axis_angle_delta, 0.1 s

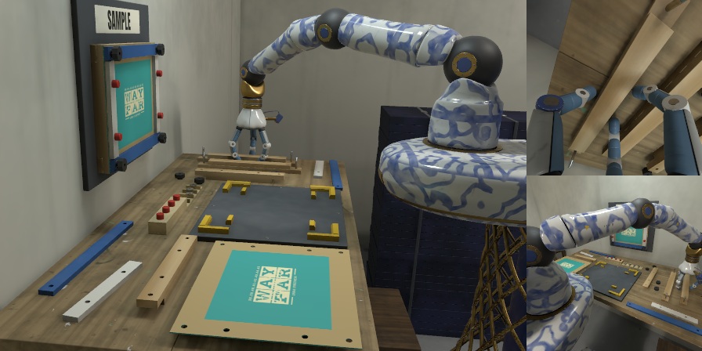R 566 -379 23, 1 1 -100, 0 100 1, 60, tips 0 -38 146, 33 19 147, -33 19 147. Base. Camera 360 1117 384, 11 -96 -27, -99 -12 3

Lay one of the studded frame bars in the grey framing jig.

position: 0.0 0.0 0.0; gripper: 5.7; thumb: 0.0 0.2 0.0; index: -0.2 -0.1 0.0; middle: 0.2 -0.1 0.0
base: 0.0 0.0 0.0
